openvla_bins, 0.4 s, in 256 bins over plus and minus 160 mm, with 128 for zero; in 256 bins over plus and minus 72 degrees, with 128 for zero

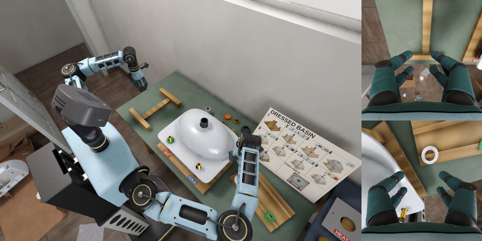R 273 212 856, 6 58 81, 31 76 -57, 66, tips 19 -41 131, 19 41 131, -19 41 131, -19 -40 131. L -248 -210 1116, 8 58 81, 68 56 -47, 35, tips 19 25 131, 19 -25 131, -19 -25 131, -19 25 131. Base. Camera 1013, -7 -58 -81

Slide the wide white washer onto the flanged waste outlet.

152 171 169 127 121 118 151 128 128 128 128 128 128 128 128 128 128 128 128 128 128 128 128 128 128 79 128 128 128 128 128 128 128 128 128 128 128 128 128 128 128
